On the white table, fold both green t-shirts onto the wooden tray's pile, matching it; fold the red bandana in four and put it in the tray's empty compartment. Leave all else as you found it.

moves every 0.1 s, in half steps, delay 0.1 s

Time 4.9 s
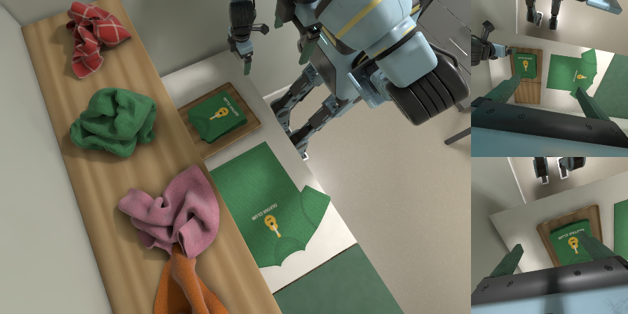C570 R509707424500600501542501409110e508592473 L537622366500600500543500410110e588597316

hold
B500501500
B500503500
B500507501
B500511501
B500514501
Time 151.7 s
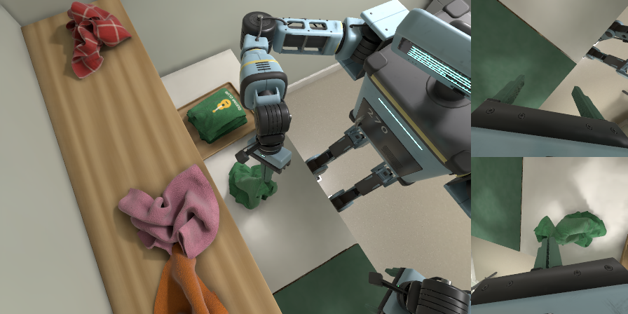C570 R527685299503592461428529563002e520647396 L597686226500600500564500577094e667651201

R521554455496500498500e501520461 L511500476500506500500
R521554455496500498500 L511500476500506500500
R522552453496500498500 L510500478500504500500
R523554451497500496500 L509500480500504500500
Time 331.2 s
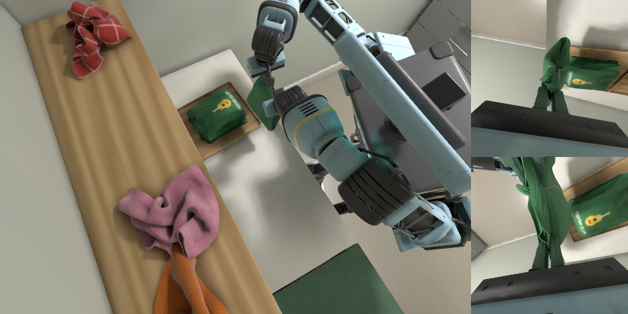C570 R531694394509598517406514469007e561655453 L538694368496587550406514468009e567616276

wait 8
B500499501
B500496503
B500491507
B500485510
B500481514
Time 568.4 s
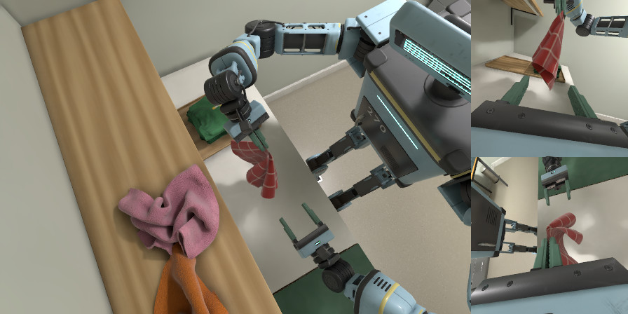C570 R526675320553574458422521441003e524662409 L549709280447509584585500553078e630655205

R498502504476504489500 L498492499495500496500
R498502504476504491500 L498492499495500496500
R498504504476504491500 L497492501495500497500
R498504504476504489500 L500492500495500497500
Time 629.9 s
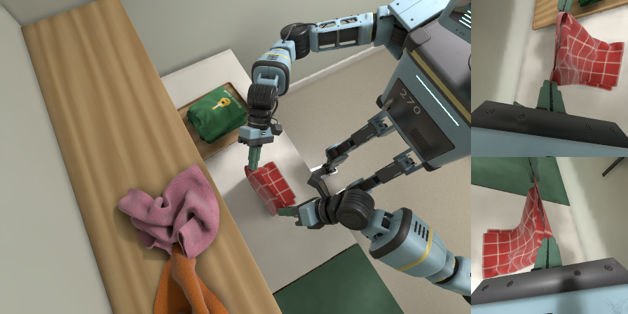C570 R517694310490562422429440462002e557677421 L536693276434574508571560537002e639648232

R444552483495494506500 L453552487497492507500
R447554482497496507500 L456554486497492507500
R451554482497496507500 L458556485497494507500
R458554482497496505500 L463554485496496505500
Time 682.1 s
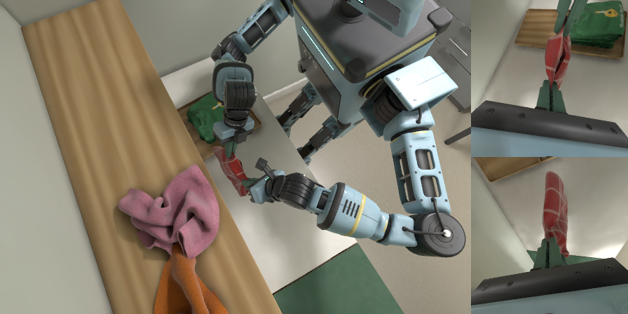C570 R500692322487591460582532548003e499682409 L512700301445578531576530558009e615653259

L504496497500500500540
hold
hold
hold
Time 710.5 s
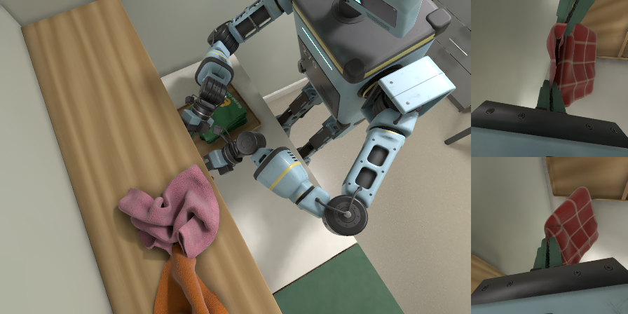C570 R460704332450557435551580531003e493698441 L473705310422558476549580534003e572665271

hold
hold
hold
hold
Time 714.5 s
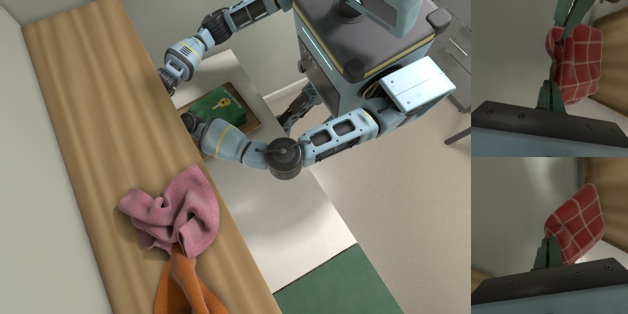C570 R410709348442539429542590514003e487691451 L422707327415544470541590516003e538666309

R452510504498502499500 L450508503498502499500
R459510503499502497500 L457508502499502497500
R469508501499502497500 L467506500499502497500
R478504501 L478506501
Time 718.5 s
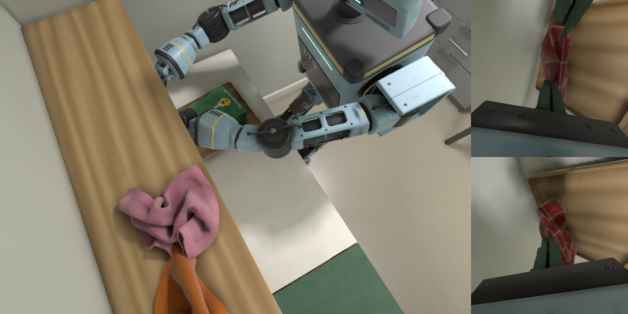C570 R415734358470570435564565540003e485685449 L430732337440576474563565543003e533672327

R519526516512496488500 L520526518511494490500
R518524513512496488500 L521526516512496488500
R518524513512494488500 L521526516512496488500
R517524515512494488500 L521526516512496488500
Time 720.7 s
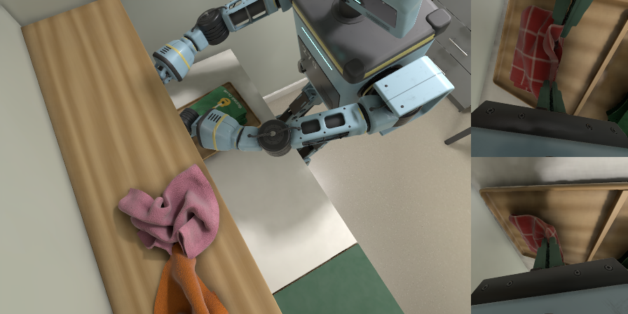C570 R425745365491587451571540558003e484684445 L441745346459590488569540561003e534677329

R491460491486506511500 L487458490485506513500
R490462493485504513500 L486458487483506512500
R490464493483504512500 L487460490484506510500
R490466493483506512500 L487462490485504513500
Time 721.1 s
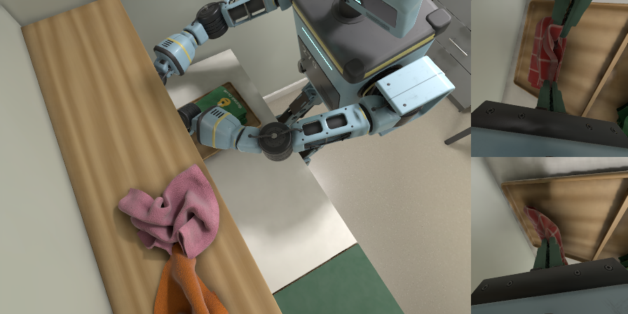C570 R423736364482580443569551551003e484684452 L438736344450585480567552553003e534673324

R489468490485506513500 L488466488485504513500
R489470490485506513500 L485466489485506513500
R490470493485506513500e501498522 L485468489485506513500
R490472493485506513500 L485468489485506513500
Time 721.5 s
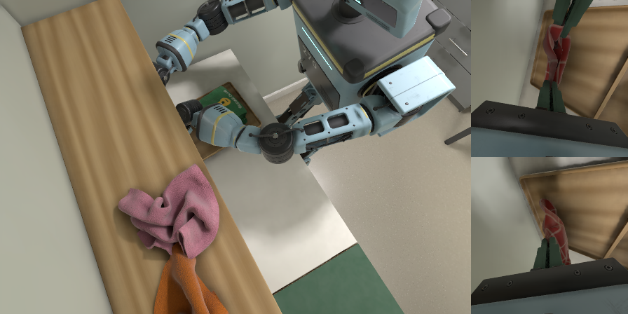C570 R421729362473571435566563542003e484685457 L435728342442577473564563544003e534670322

R486470491484506515500 L485466489485506513500
R487472490484508515500 L484470488485506513500
R485472491485508513500 L482470487484506515500
R485472491485506513500 L482468487484506515500
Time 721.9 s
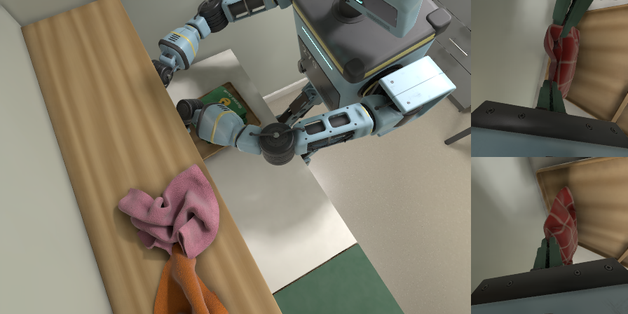C570 R418723360463560429560574531003e484685461 L432721339434568468559573534003e534667320

R485474491486506516500 L482468487485506513500
R484474488486506516500 L482470487487506514500
R484474488485506513500 L480470486486506516500
R482476487485508513500 L478472485484508515500e498484499
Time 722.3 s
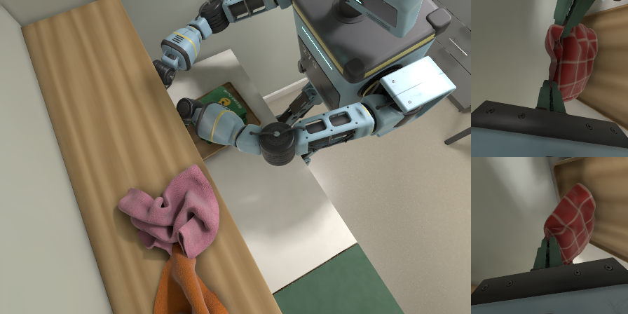C570 R415717358454548426553582520003e485687461 L428714337426557465552582523003e534665319

R477478487485508513500 L475472484485508513500e496478505
R473478483484510515500 L471474482485508513500e493476510
R468480483484510515500 L467474480484508515500e493482514
R467484480485510513500 L462478478485510513500e494496517
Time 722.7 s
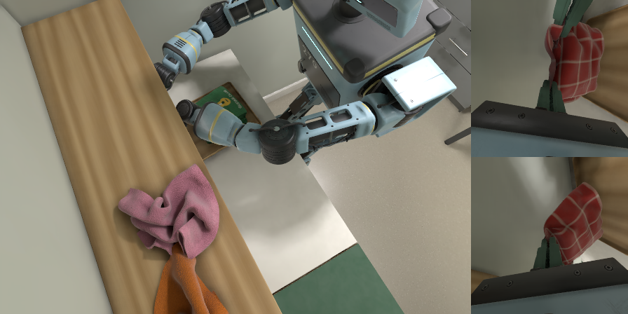C570 R411713355447537424547588510003e487690458 L424709334419547464545588512003e533661320

R464484479489510510500 L458482476489510510500e494508522
R465498479 L462496478
R469502481500504500500 L467502480500502500500
R476504486502502496500 L473504487502502496500
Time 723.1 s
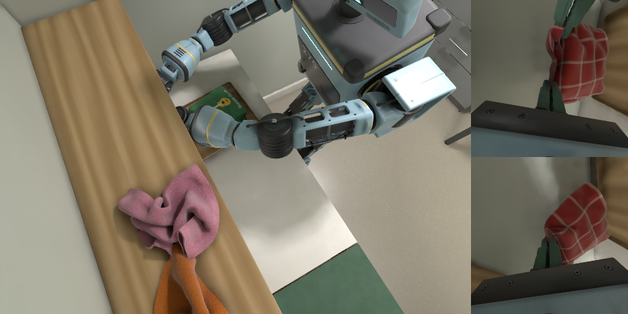C570 R403710350439525425540592498003e487691449 L414705328413536465538592500003e532662325

R482504491503502495500 L482506491503502495500
hold
hold
R500502500
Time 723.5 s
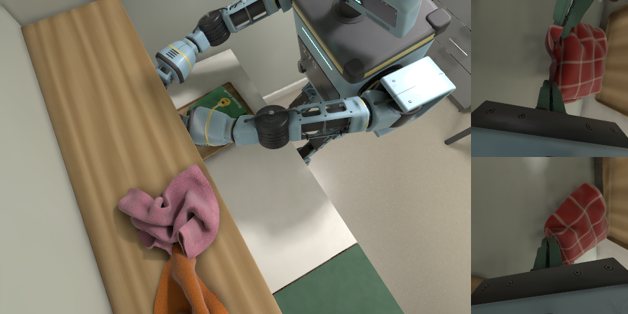C570 R399710348439527426542591499003e485685444 L410705326414539467541591501003e531665332

hold
hold
hold
hold
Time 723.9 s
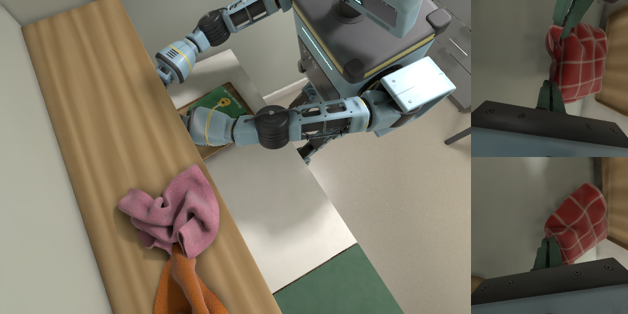C570 R399710348439528426542591499003e485685444 L410705326414539467541591501003e531665332

hold
hold
hold
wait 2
R502512496501498498500 L501512498501498498500
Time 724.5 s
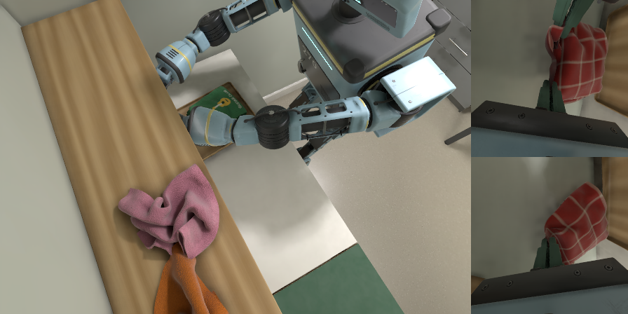C570 R399710348439528426542591499003e485685444 L410705326414539467541591501003e531665332

R502524496503496495500e487468494 L501524498504496495500
R502530501504496491500 L506534505506496492500
R506530511507494490500 L514532509505494489500
R521532516510492489500 L526532515508492488500
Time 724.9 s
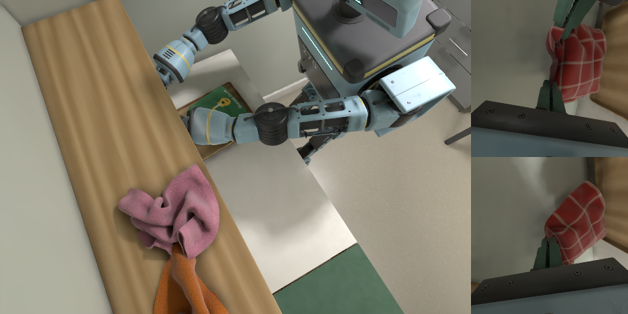C570 R399715347441531425545589501003e484681443 L411710326416543466544590505003e531667336

R534528522510490489500 L538528522510492489500
R542524524510490487500 L545524526510490487500
R544522525514490484500 L546524528512490484500
R541520526515490483500 L544522529515490483500
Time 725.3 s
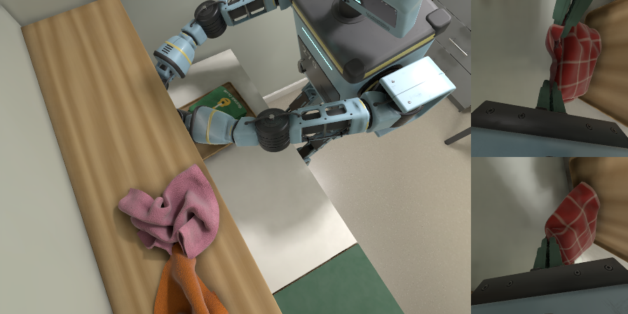C570 R405721352449541424552585511003e482680450 L418716330422552464551585513003e531666330

R537518524515490483500 L541524526517490483500
R535520521516490485500 L539526525517490483500
R531520519516490485500 L535526523517492483500
R528522520517490483500 L534526522517492483500
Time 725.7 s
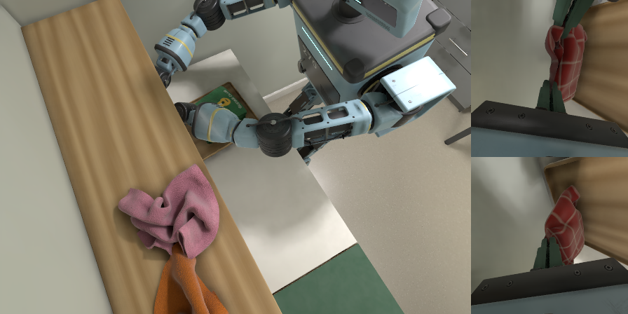C570 R414725357460555426561576524003e481678457 L427721336432565465559576527003e532665326

R526522519517492483500 L532526522516492485500
R525524518518492486500 L528528520516492485500
R523524517518492486500 L526530519518492484500
R521526516518492486500 L526530519518492484500
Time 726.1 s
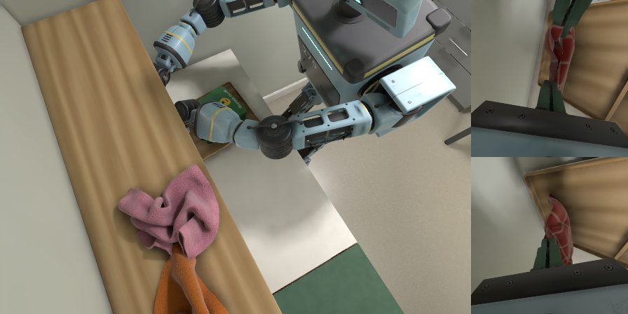C570 R419730361472567432567565536003e481677458 L434727341442576470565565539003e532666325

R520526514518492486500 L525530518518492486500
R521528512518492486500 L523530517518494486500
R519526511518494486500 L522530515518494486500
R516528512518494486500 L520532514518494486500
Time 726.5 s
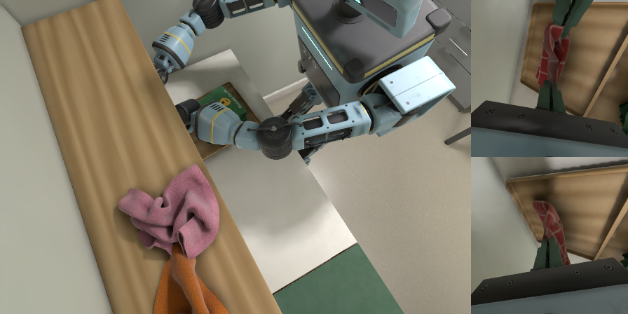C570 R424736364483578440570553548003e481676456 L439734345452585478569552551003e533668325

R513528510519494487500 L518532513518494486500
R512530508520494485500 L516534512518494486500
R510530507519496487500 L513536510518496486500
R507530508517496488500 L509532509517496488500
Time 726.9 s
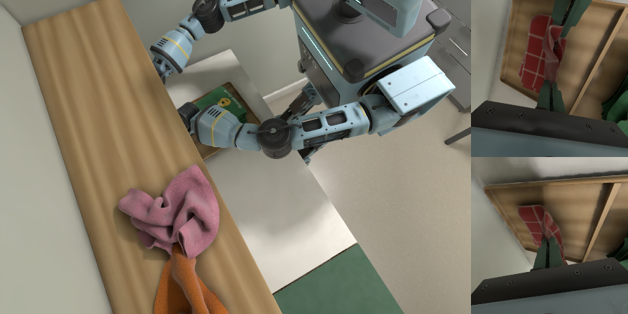C570 R427742367494587450573538557003e481676449 L443741348462592487571538560003e533672327

R506526507516496490500 L508528506513496491500
R505520504512498493500 L506522505511498492500
R504516502509498495500 L505518503509498495500
L501508503505498498500
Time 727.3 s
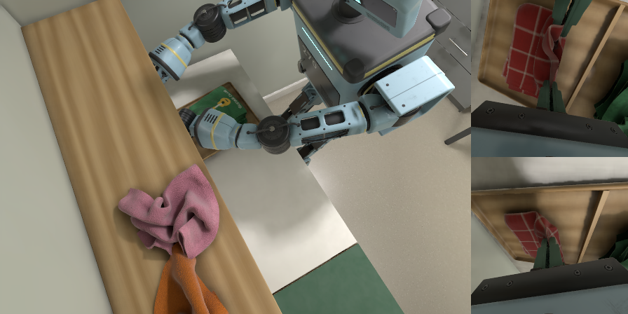C570 R428747368502592460574526563003e483676440 L445747349469595496572526565003e534676331

L500504500
hold
hold
hold
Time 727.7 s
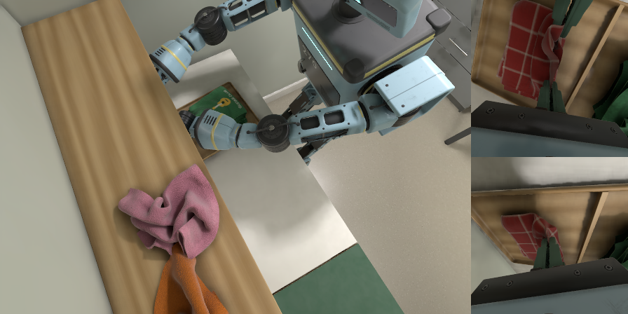C570 R428748368503592462574524563003e483677437 L445748349470595498572524566003e534676332

R498494499497502501500 L497492496497502501500
R497486496494504504500 L494482493493504506500
R494476495489504508500 L491472491489504508500
R490472493486504511500 L487468490486504511500
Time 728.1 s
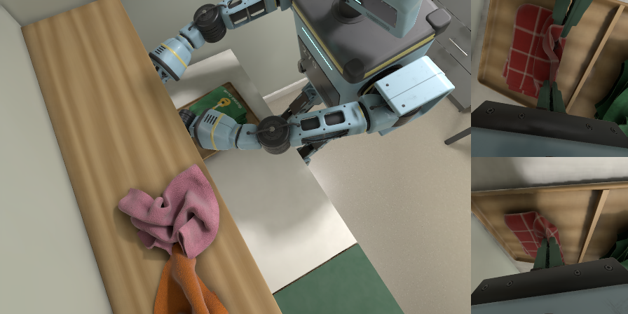C570 R428746367500591459574527561003e483676440 L444746348468594495572528564003e534675331

R486470491483504512500 L484466488483504512500
R484470488482504514500 L482466487482506514500
R484470488482504516500 L482468487482506516500
R484472488482506516500 L481470484480504515500
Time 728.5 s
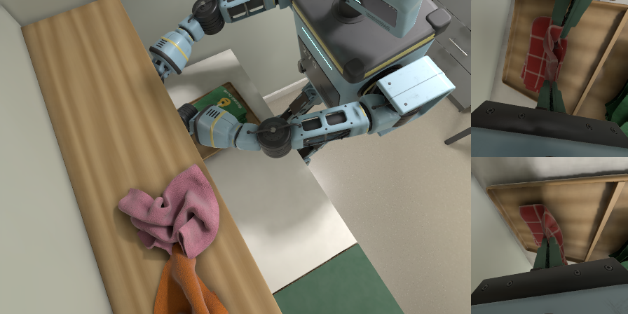C570 R425740365490585448572542555003e481675448 L441739346458590486571542557003e533672327

R482474487482506516500 L479470484480504515500
R480476486482506516500 L478472485482506516500
R480478486482506516500 L478474481482506516500
R479480484482506516500 L476476480482506516500
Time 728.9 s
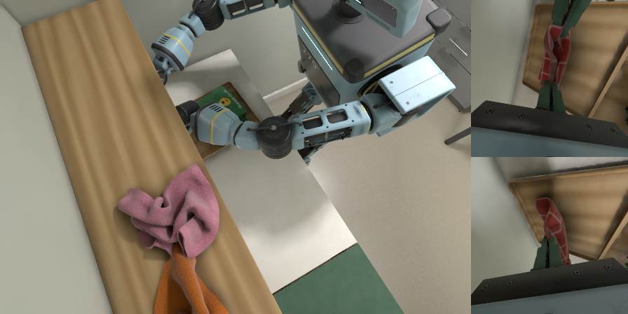C570 R421734363478576438569557545003e481676454 L436732343448582475567557547003e533668325

R477482483481506517500 L474478481482506516500
R475484482481506517500 L472480480483506517500
R474484481482508516500 L470480479483506517500
R471484477483508517500 L469480477483506517500
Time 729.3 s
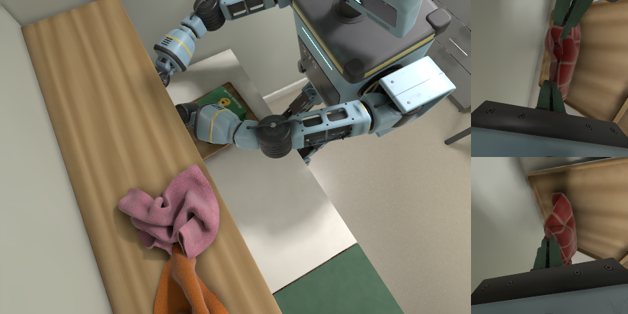C570 R416731359467563430563570534003e482678456 L430728338437571468562570536003e532667326

R467488476483508517500 L465484475483508518500
R465492475483508517500 L463488471483508518500
R463494476486508516500 L462494473486506516500
R465494477489506515500 L464494474490504513500
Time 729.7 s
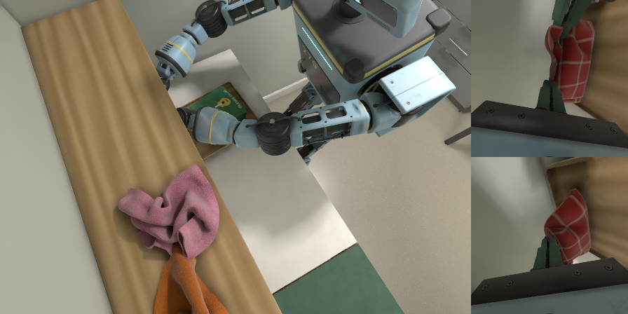C570 R409728353457550425555581521003e483682451 L423724333427558464554581523003e532668329

R472498480490504511500 L470496479490504511500
R480500486492504507500 L479498484492504507500
R490502493 L491500491496502505500
hold
